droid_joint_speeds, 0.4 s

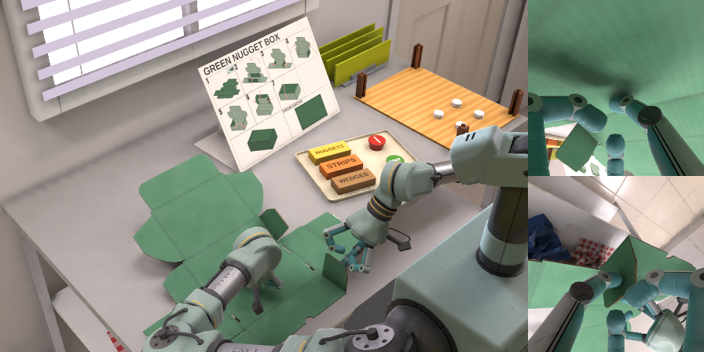R joints 56 52 -71 128 89 -77 0, 411 -125 55, 18 47 -86, -10 88 46, 10, tips 0 -1 147, 17 10 109, -16 9 108. L joints 62 27 -81 104 66 -81 8, 546 24 16, 44 -29 -85, 14 96 -26, 10, tips 0 -1 146, 16 -10 109, -16 -10 108. Torso joints 410. Base. Camera -269 710 1164, 58 -52 -63, -66 -75 0

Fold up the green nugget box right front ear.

[-0.08, -0.29, -0.10, -0.06, -0.26, -0.07, 0.23, 0.93, 0.000, 0.003, -0.002, 0.000, 0.000, 0.000, 0.000, 0.000, 0.000, 0.00, 0.00, 0.00, 0.00, 0.00, 0.00, 0.00, 0.85, 0.000, 0.000, 0.000, 0.000, 0.000, 0.000, 0.000, 0.000, 0.000, 0.000, 0.000, 0.000, 0.000]
